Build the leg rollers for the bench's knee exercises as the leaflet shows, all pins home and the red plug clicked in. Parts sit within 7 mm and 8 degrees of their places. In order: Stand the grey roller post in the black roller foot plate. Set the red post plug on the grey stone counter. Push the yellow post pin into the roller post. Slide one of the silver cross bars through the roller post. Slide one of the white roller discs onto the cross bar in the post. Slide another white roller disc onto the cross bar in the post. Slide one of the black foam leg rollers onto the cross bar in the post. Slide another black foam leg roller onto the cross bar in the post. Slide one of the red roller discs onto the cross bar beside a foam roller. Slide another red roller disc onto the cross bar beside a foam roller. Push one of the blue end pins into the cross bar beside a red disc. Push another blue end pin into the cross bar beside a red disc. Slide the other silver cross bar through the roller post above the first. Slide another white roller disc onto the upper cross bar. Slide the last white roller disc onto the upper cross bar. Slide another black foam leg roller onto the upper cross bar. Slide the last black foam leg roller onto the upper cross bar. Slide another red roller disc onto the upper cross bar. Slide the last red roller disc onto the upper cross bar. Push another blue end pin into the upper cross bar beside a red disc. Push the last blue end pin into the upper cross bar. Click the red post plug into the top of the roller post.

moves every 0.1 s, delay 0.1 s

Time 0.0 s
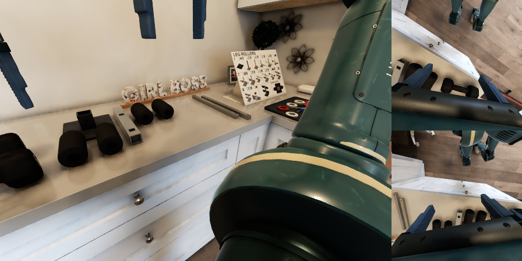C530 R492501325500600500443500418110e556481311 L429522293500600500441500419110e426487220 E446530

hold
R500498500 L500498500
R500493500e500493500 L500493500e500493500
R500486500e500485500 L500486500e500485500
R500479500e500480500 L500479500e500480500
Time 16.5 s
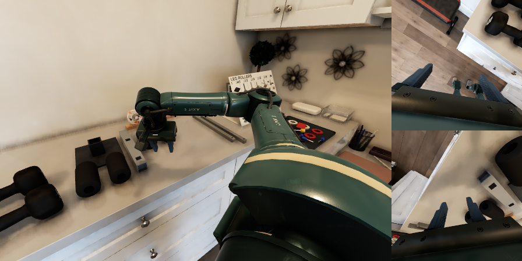C530 R470587365501594534400500505045e544541352 L384565232477596517558500581110e393533151 E446530

B499483515
B498478520
B498473524
B498469528
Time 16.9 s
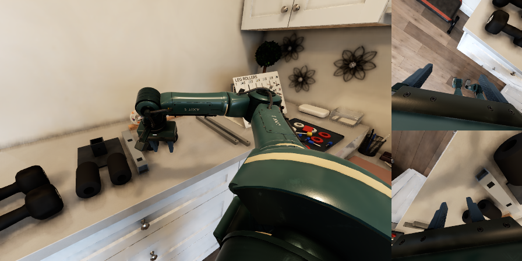C530 R470587365501594534400500505045e544541352 L384565232477596517558500581110e393533151 E446530

B498467531
B498465533
B498463534
B498463534
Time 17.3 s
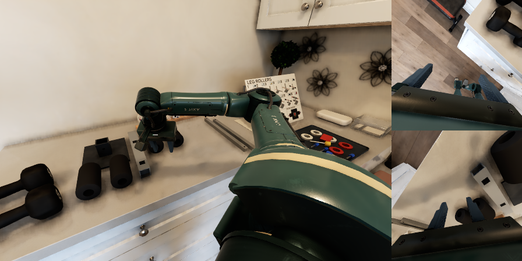C530 R470587365501594534400500505045e544541352 L384565232477596517558500581110e393533151 E446530

B498464533
B498466531
B498468529
B498471527
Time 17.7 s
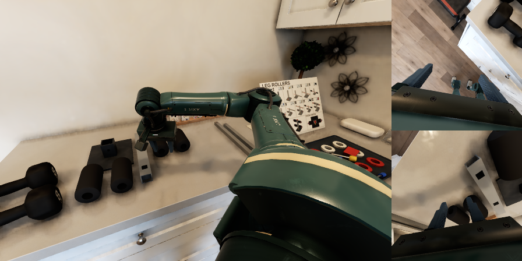C530 R470587365501594534400500505045e544541354 L384565232477596517558500581110e394533151 E446530

B499475523
B499481518
B499487513
B499492508
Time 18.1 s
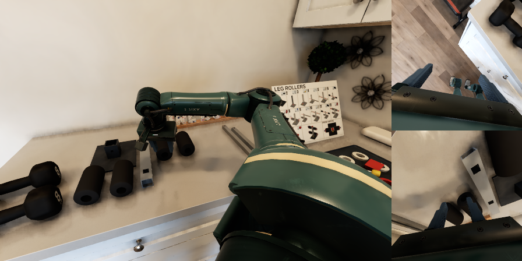C530 R470587365501594534400500505045e544541352 L384565232477596517558500581110e392533150 E446530

B499496503
B498495504
B496491510
B494484518
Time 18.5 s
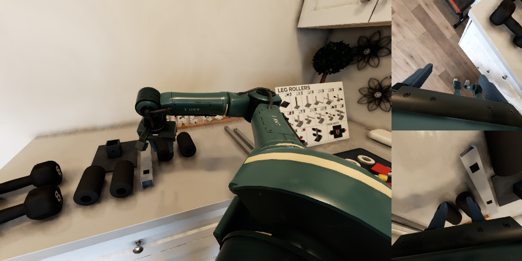C530 R470587365502594534400500505045e544541352 L384565232477596517558500581110e393533151 E446530

B491478524
B489473529
B488469533
B487465536
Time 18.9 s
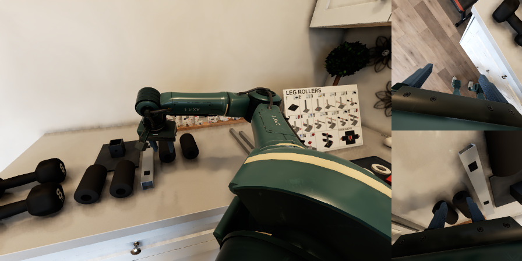C530 R470587365502594534400500505045e544541352 L384565232477596517558500581110e393533151 E446530

B486464538
B486463540
B486464539
B487464538
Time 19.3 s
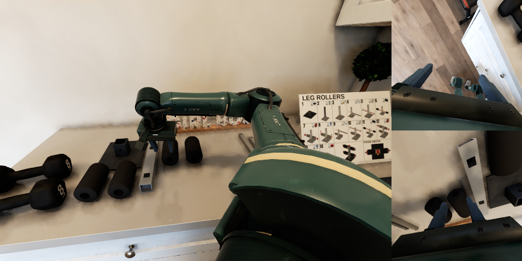C530 R470587365501594534400500505045e544541352 L384565232477596517558500581110e392533151 E446530

B487467535
B489471531
B490476526
B493482521
